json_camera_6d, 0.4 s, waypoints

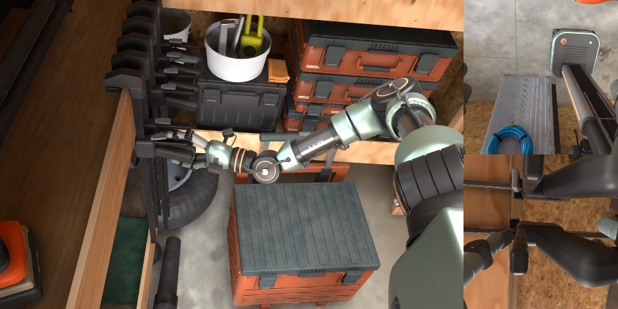R -140 -23 1032, -96 -22 18, 3 54 84, 82, tips 0 -43 145, 12 59 145, -12 53 145. L 29 537 298, -8 63 77, 1 -78 63, 126, tips 0 75 145, 12 -74 147, -12 -74 147. Camera 1901, 8 -63 -77
{"right": {"position": [-0.140, -0.023, 1.032], "rotation": [0.282, -0.815, 0.507, 0.035, 0.536, 0.843], "gripper": 0.082, "thumb": [0.000, -0.043, 0.145], "index": [0.012, 0.059, 0.145], "middle": [-0.012, 0.053, 0.145]}, "left": {"position": [0.029, 0.537, 0.298], "rotation": [-0.996, -0.062, -0.057, 0.012, -0.776, 0.631], "gripper": 0.126, "thumb": [0.000, 0.075, 0.145], "index": [0.012, -0.074, 0.147], "middle": [-0.012, -0.074, 0.147]}}

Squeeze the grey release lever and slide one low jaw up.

{"right": {"position": [-0.096, -0.013, 1.044], "rotation": [0.281, -0.824, 0.492, 0.050, 0.525, 0.850], "gripper": 0.092, "thumb": [0.000, -0.055, 0.146], "index": [0.012, 0.054, 0.147], "middle": [-0.012, 0.054, 0.147]}, "left": {"position": [0.024, 0.539, 0.298], "rotation": [-0.997, -0.062, -0.055, 0.013, -0.777, 0.630], "gripper": 0.126, "thumb": [0.000, 0.075, 0.145], "index": [0.012, -0.074, 0.147], "middle": [-0.012, -0.074, 0.147]}}
